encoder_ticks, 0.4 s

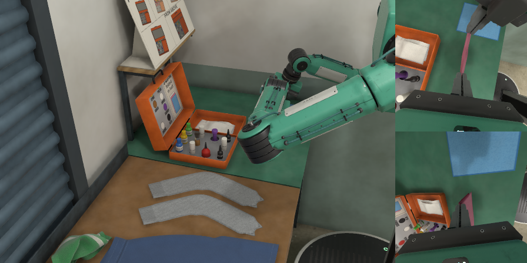R joints -3 25 -15 126 17 -96 113, 452 -254 124, 34 1 -94, -94 -6 -34, 2. L joints 59 16 -94 103 51 -58 6, 448 -121 126, 10 -46 -88, -99 -9 -7, 2. Torso joints 774. Base. Camera 251 1264 999, 28 -78 -55, -95 -32 -3
2015,2331,1877,3481,2236,957,3333,2,2716,2236,983,3225,2627,1391,2112,2,774,0,0,2048

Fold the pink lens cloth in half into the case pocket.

2087,2328,1849,3458,2270,976,3270,0,2724,2271,1015,3261,2609,1363,2186,0,774,0,0,2048
